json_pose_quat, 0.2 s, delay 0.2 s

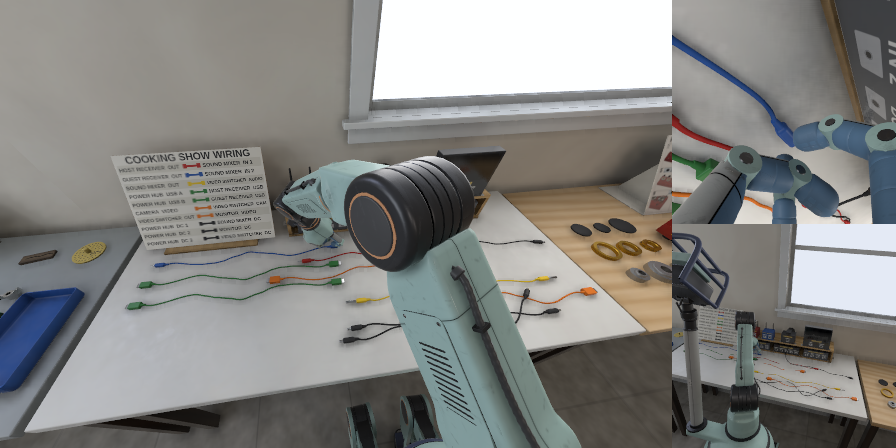R 538 154 24, 19 -35 -92, 43 -81 40, 24, tips 0 27 102, 14 8 133, -15 9 133. Base. Head -8 45. Camera 61 199 596, 70 -10 -71, -14 -99 0
{"arm": {"position": [0.538, 0.154, 0.024], "rotation": [0.196, 0.950, 0.239, 0.053], "gripper": 0.024, "thumb": [0.000, 0.027, 0.102], "index": [0.014, 0.008, 0.133], "middle": [-0.015, 0.009, 0.133]}, "base": [0.000, 0.000, 0.000], "head": [-0.139, 0.786]}

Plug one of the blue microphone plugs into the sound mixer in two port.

{"arm": {"position": [0.537, 0.156, 0.018], "rotation": [0.196, 0.951, 0.235, 0.053], "thumb": [0.000, 0.028, 0.101]}, "head": [-0.139, 0.788]}
